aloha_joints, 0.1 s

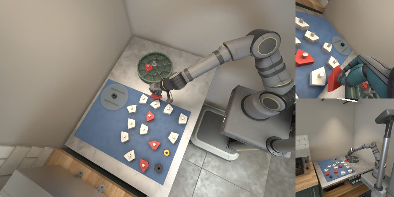R joints 27 45 60 97 -79 41 63, 574 148 116, 0 0 -100, 100 8 0, 3, tips 13 28 105, 13 51 106, 6 37 56. Torso joints 580. Base. Camera 408 418 855, 24 -28 -93, -90 -43 -10
[0.476, 0.777, 1.043, 1.685, -1.376, 0.707, 1.104, 0.04, 0.013, 0.028, 0.105, 0.013, 0.051, 0.106, 0.006, 0.037, 0.056, 0.580, 0.000, 0.000, 0.000]

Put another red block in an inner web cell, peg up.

[0.550, 0.839, 1.018, 1.567, -1.320, 0.698, 0.951, 0.00, 0.014, 0.034, 0.103, 0.014, 0.043, 0.104, 0.006, 0.037, 0.056, 0.580, 0.000, 0.000, 0.000]
